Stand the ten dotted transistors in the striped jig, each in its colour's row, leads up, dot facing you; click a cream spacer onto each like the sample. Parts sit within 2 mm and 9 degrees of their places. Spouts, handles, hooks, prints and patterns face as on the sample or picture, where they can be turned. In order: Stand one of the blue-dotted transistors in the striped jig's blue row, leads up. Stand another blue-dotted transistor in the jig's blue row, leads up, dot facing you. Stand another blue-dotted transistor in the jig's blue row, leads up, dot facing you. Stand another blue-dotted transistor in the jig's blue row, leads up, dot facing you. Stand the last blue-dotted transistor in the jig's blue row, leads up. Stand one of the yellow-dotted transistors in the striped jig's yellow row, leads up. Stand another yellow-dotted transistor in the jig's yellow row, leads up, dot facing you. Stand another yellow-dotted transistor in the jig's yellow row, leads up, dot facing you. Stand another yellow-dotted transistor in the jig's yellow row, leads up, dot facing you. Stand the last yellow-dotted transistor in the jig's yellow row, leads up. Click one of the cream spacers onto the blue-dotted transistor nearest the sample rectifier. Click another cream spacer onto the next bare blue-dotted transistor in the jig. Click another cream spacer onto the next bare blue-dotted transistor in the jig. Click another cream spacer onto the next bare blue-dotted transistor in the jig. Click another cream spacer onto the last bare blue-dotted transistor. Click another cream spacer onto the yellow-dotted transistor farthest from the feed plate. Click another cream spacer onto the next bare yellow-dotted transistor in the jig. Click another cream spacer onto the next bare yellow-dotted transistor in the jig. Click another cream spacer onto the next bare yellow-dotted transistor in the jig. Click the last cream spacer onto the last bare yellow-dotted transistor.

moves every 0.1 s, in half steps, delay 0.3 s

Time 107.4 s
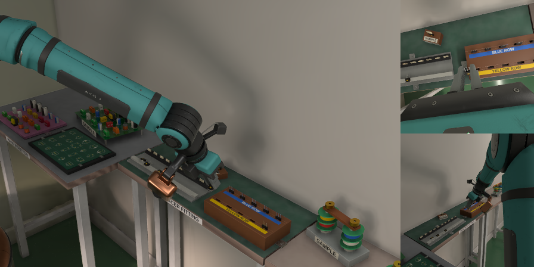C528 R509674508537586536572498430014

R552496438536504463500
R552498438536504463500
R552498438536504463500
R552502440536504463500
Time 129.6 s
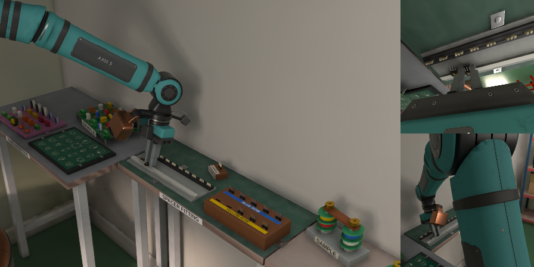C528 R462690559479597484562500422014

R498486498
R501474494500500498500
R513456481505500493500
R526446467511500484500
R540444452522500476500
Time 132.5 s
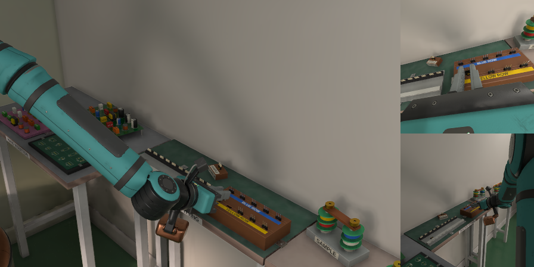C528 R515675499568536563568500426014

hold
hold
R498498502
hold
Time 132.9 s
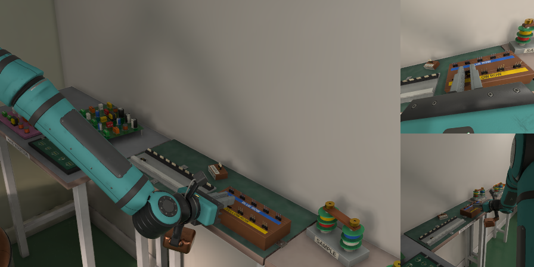C528 R517676496571526565568500426014

hold
R499498504
R497498507
hold
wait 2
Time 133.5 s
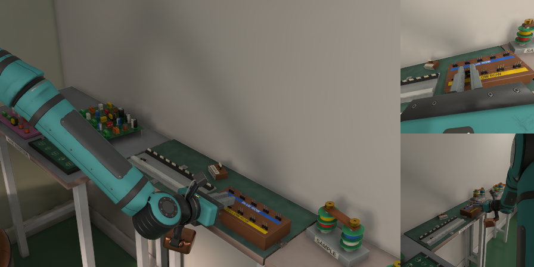C528 R517677496571526565568500427014

hold
R500504502500498500500
R500510502
R500512502
R500510502
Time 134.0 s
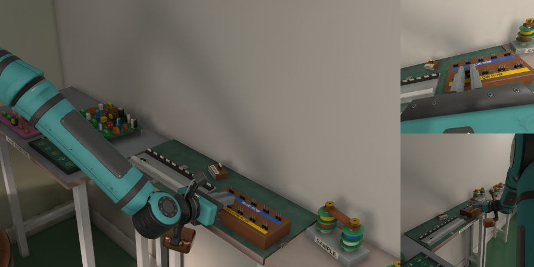C528 R517677497571526565568500427014

R498506502
R501506504
R498506502
R498508502
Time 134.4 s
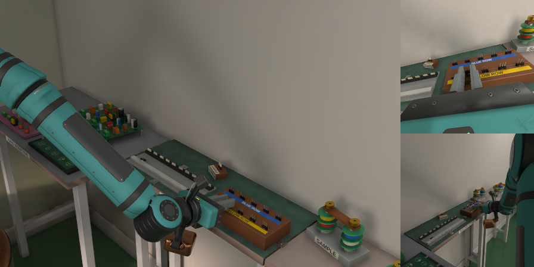C528 R517679497570526566569500427014

hold
hold
R498498502
hold
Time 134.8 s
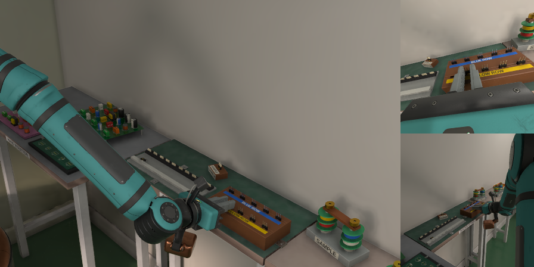C528 R517680497570526566568500427014

hold
R498498502500500500510
R498496502500500500508
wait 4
R495494497
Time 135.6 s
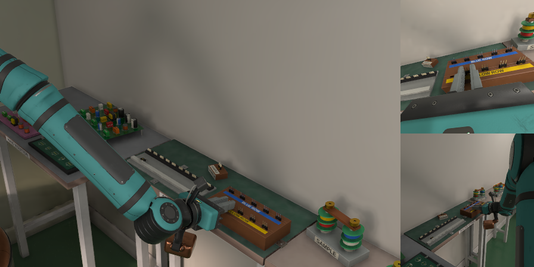C528 R517680497570526566568500427022

R488490492
R477476486496500503500
R463462485492500510500
R451456501483500519500
R443466531474500527500
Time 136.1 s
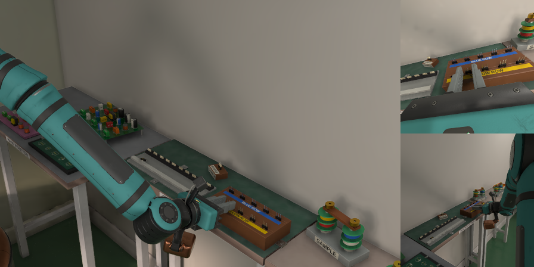C528 R517680497570526566568500427022

R440478560470500534500
R439490576468500536500
R438494581466502539500
R436496583466502537500
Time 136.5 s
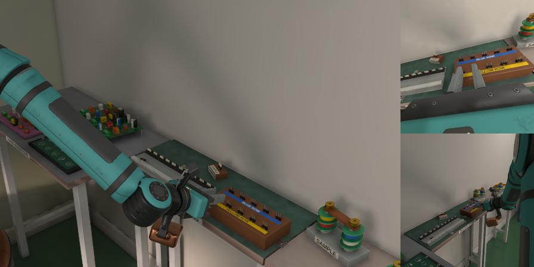C528 R509674498567539563569500427022

R436496583464502537500
R436496583464500537500
R438498583464500539500
R438498583466502539500
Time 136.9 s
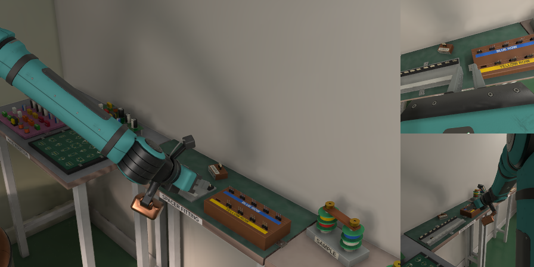C528 R499674511557563553568502426022

R438500581466502537500
R436500581466502537500
R436502581466502537500
R436504581466502539500
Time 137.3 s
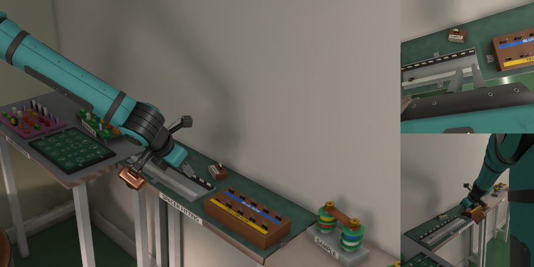C528 R489674524541582539567502426022

R437506579464502539500
R437506579464500539500
R438508581466500537500
R436512581466500539500
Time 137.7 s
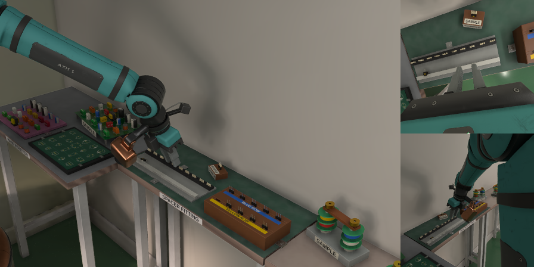C528 R479675537523595523566502425022

R436514581466502539500
R438518581466502539500
R441522576466502539500
R446528569466500539500
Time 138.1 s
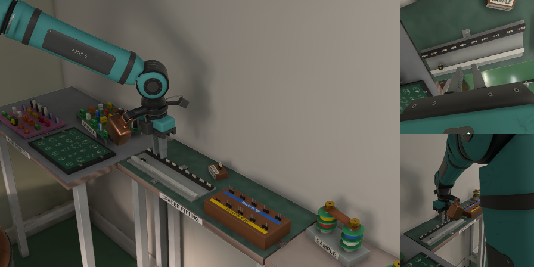C528 R469677550503600504566501424022

R456528557470500536500
R468526538473500531500
R480518522482502522500
hold
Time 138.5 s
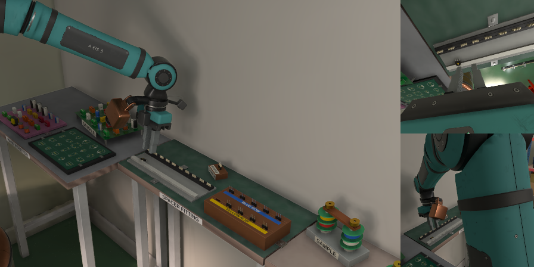C528 R460680562482597485565500424022

R494504503495500507500
R498500500498500502500
hold
hold
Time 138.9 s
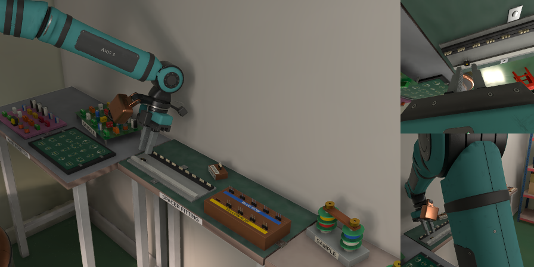C528 R457684566471592475564500423022

R498496498
hold
hold
R499496494
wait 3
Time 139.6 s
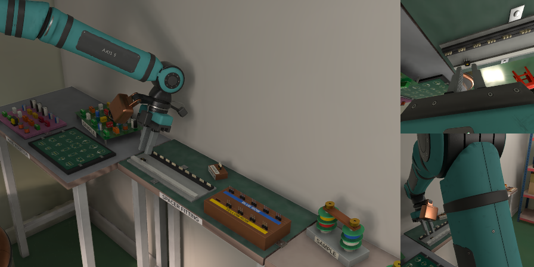C528 R457684566470592475564500423022

hold
R498512500
R498526502500502500500
R498534502
R498532500
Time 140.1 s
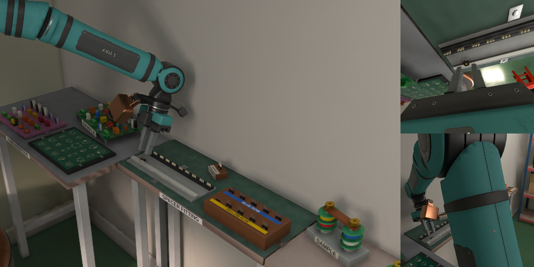C528 R457684566470592475564500423022

R498524498
R498516498
hold
hold
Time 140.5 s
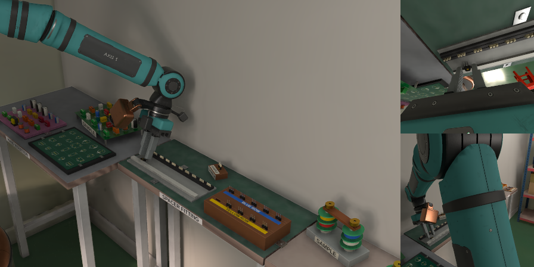C528 R457688566470592475564500423022

hold
R500500500500500500488
hold
hold
hold
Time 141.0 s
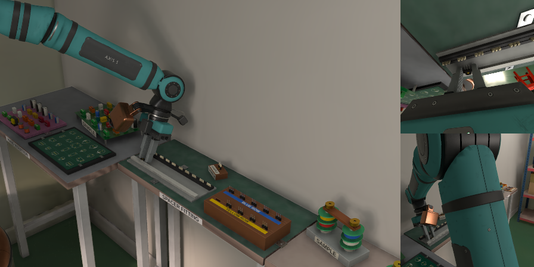C528 R457691566470592475564500423022

hold
R500500498500500500496
R498500498500500500505
hold
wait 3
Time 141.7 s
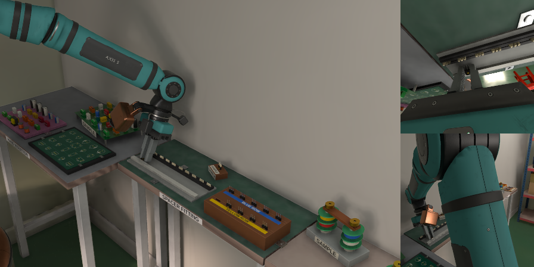C528 R457691566470592475564500423014

R499488496
R501476494502500498500
R511460484507500493500
R521452472514500485500
R533452459522500476500
R540458450528500466500
R545466445532500462500
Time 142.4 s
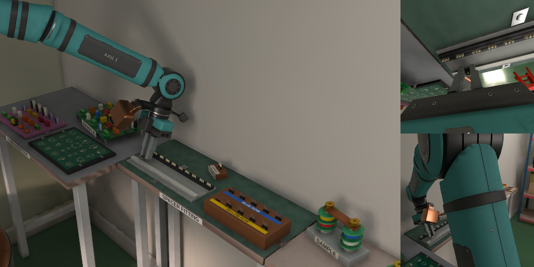C528 R459687565471593476564500423014

R546470443533498459500
R548474440533498459500
R548476438535498459500
R550478438535500459500
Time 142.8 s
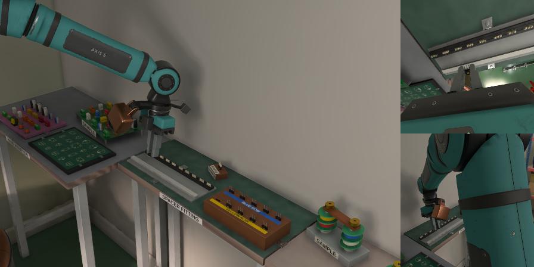C528 R465681557488599491564501423014

R550482438535500459500
R550484438533500459500
R550486438533500459500
R550488438533500459500
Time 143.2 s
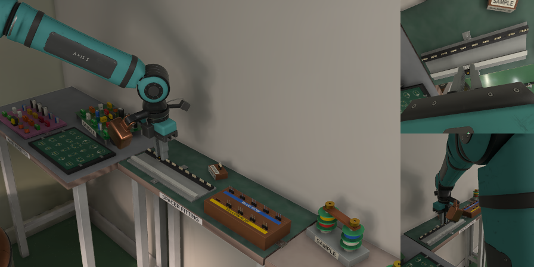C528 R473678548509599511565502424014

R550488438535500459500
R550488438535500459500
R549490436535500459500
R551492436533500459500
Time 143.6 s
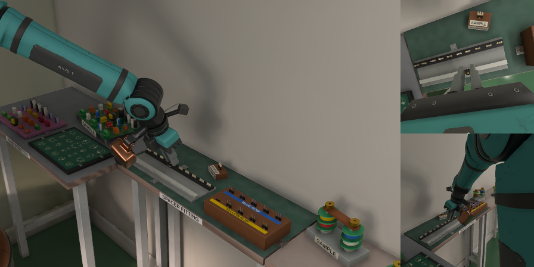C528 R481677539530591529566502425014

R551494436533500459500
R552494438533500459500
R552494438535500459500
R552492438535500457500
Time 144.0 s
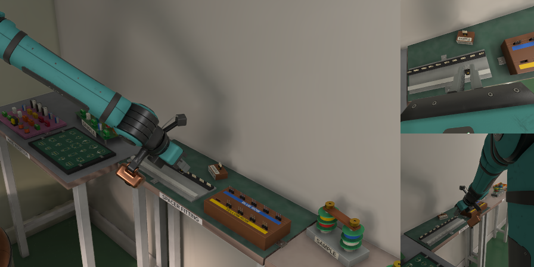C528 R489675529548575546567502426014

R552496438535500457500
R552496438535500457500
R552498438535500459500
R552500438535500459500
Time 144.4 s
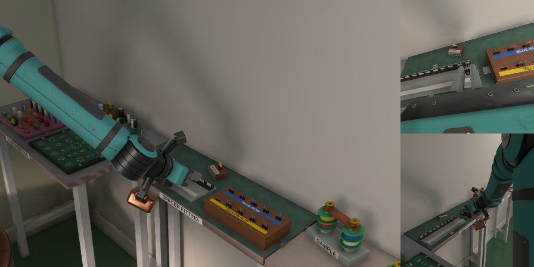C528 R498675519562553558568502426014

R548504440533500459500
R538510452530500464500
R524512467525500471500
R513508483517500481500
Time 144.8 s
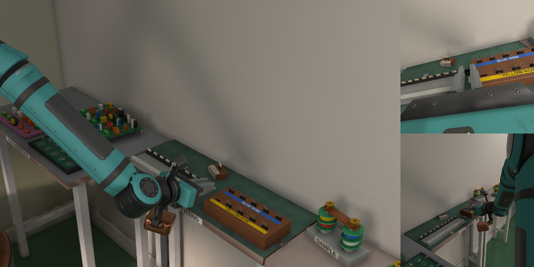C528 R506676509570526566568501427014

R505504493
hold
hold
hold
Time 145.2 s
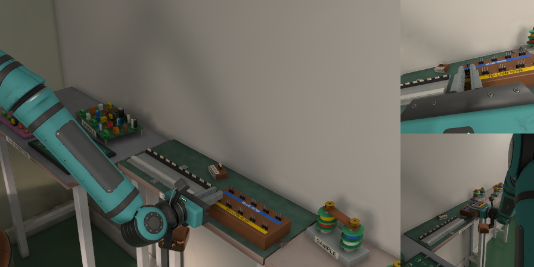C528 R510678504573506568568500427014

hold
hold
hold
R499498506
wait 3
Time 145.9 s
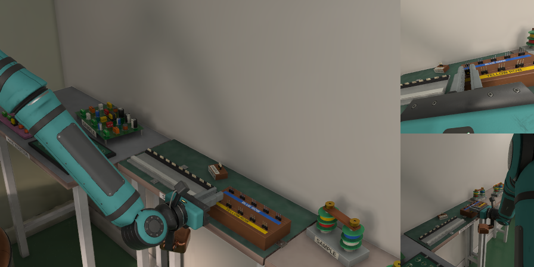C528 R511678504573505568568500427014

hold
R498502502
R496506501
R496508503
hold
R498504502498500500500
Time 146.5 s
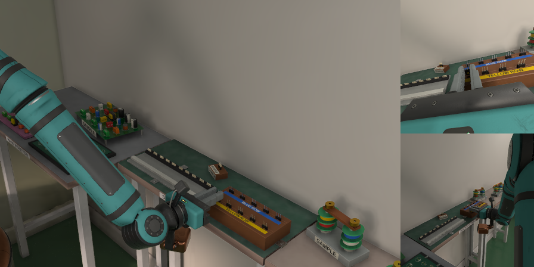C528 R511678504573505568568500427014

R498504502
R500504502
R500506502
hold
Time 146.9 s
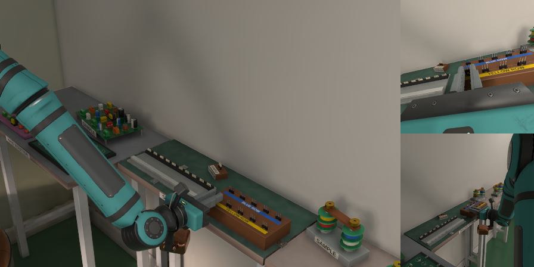C528 R510679504573505568568500427014

hold
hold
hold
R498496502500500500510
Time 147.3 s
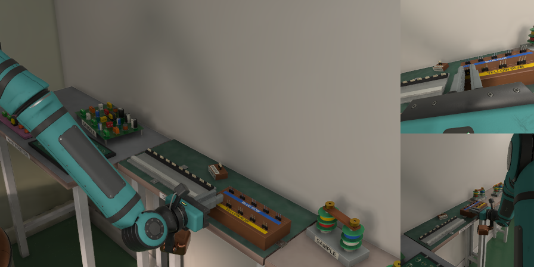C528 R511680504573506568568500427014

R498496502500500500508
hold
hold
R494494499
R488488492
